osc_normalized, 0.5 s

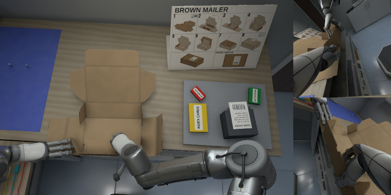R 484 -14 884, -10 -9 -99, 73 67 -14, 62, tips 12 12 134, 25 91 135, 6 90 135, -11 86 131. L 446 298 850, 4 -12 -99, -30 95 -12, 39, tips 30 -105 101, 29 -155 104, 5 -166 110, -19 -157 105. Base. Camera 378 -117 1882, 33 2 -94, 6 -100 0

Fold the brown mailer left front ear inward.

[0.000, 0.000, 0.000, 0.000, 0.000, 0.000, -0.12, 0.000, 0.000, 0.000, 0.000, -0.006, -0.005, 0.000, 0.000, 0.000, 0.000, 0.000, 0.000, 0.242, -0.313, 0.004, -0.008, 0.001, -0.335, 0.24, 0.000, 0.000, 0.000, 0.000, 0.000, 0.000, 0.000, 0.000, 0.000, 0.008, 0.000, 0.000, 0.000, 0.000, 0.000]
